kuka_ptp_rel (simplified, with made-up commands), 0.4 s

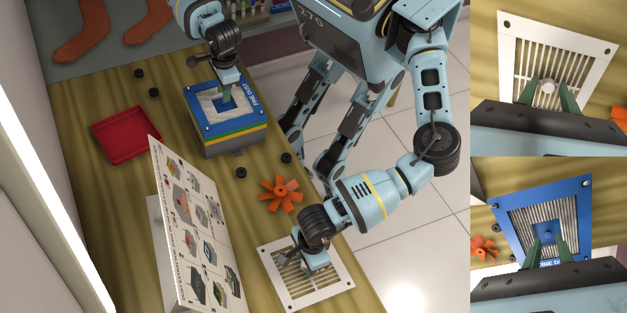R joints 113 25 -90 111 88 -90 104, 428 -65 153, 0 -1 -100, -32 -95 0, 29. L joints 105 51 -101 70 90 -70 2, 570 419 19, 0 0 -100, -32 -95 0, 43. Torso joints 422. Base. Camera 1068 720 1240, -39 -44 -81, -76 65 0

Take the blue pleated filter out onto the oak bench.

R: PTP_REL {A1 -2.74, A2 -0.23, A3 -1.88, A4 -0.71, A5 -3.33, A6 2.02, A7 -0.27}
L: PTP_REL {A1 6.68, A2 2.28, A3 0.09, A4 6.18, A5 1.04, A6 -6.15, A7 3.40}
